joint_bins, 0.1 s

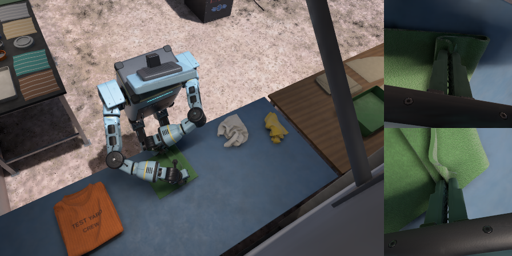R joints 86 26 -76 79 86 -67 59, 545 -51 837, -2 47 -88, 22 86 45, 4. L joints 106 -17 -112 85 93 -96 107, 315 -59 838, -2 47 -88, -6 88 47, 4. Torso joints 442. Base. Camera 1047 -419 2323, -45 34 -83, 53 85 6

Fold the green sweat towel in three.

129 128 128 127 128 126 126 88 127 128 129 127 126 130 128 88 128 128 128 128
